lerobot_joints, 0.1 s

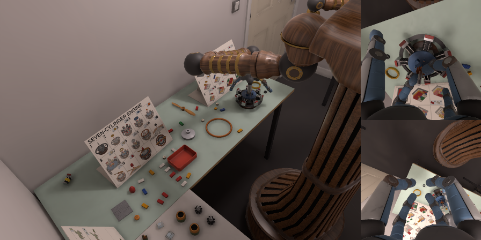R joints 76 79 -88 143 84 -100 -18, 435 -301 1116, 0 0 -100, 10 100 0, 43, tips 0 -32 179, 32 0 179, 0 31 179, -32 0 179. L joints 30 77 -112 114 65 -70 45, 535 -8 910, 5 -11 -99, -70 71 -12, 15, tips 0 17 162, 126 0 173, 0 -18 163, -116 0 177. Torso joints 443. Base. Camera -409 981 1965, 64 -32 -70, -52 -85 -9
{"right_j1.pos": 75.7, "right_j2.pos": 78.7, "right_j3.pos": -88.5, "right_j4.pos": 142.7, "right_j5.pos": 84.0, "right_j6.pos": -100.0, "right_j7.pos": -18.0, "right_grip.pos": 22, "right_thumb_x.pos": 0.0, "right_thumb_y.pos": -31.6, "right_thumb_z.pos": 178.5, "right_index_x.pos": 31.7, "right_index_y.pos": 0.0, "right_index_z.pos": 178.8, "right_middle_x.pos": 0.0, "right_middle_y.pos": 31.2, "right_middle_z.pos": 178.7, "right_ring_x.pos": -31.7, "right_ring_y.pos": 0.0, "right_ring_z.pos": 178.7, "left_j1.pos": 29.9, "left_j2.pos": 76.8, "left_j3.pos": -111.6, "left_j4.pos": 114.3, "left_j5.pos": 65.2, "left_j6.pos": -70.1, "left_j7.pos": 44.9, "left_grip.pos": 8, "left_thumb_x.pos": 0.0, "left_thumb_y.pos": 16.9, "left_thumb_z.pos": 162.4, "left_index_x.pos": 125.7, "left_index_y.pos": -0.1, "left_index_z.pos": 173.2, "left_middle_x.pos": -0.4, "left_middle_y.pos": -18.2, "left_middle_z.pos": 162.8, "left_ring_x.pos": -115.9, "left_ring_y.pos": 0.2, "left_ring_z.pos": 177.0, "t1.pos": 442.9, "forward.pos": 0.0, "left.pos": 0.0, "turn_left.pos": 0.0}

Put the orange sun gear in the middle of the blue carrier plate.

{"right_j1.pos": 75.7, "right_j2.pos": 78.7, "right_j3.pos": -88.5, "right_j4.pos": 142.7, "right_j5.pos": 84.0, "right_j6.pos": -99.9, "right_j7.pos": -18.1, "right_grip.pos": 22, "right_thumb_x.pos": 0.0, "right_thumb_y.pos": -32.3, "right_thumb_z.pos": 178.8, "right_index_x.pos": 32.1, "right_index_y.pos": 0.0, "right_index_z.pos": 178.9, "right_middle_x.pos": 0.0, "right_middle_y.pos": 31.5, "right_middle_z.pos": 178.9, "right_ring_x.pos": -32.1, "right_ring_y.pos": 0.0, "right_ring_z.pos": 178.9, "left_j1.pos": 29.8, "left_j2.pos": 75.7, "left_j3.pos": -112.5, "left_j4.pos": 113.4, "left_j5.pos": 63.9, "left_j6.pos": -69.4, "left_j7.pos": 44.8, "left_grip.pos": 0, "left_thumb_x.pos": 0.0, "left_thumb_y.pos": 12.1, "left_thumb_z.pos": 158.9, "left_index_x.pos": 129.6, "left_index_y.pos": -0.1, "left_index_z.pos": 170.2, "left_middle_x.pos": -0.1, "left_middle_y.pos": -10.1, "left_middle_z.pos": 157.5, "left_ring_x.pos": -115.8, "left_ring_y.pos": 0.2, "left_ring_z.pos": 177.1, "t1.pos": 443.0, "forward.pos": 0.0, "left.pos": 0.0, "turn_left.pos": 0.0}
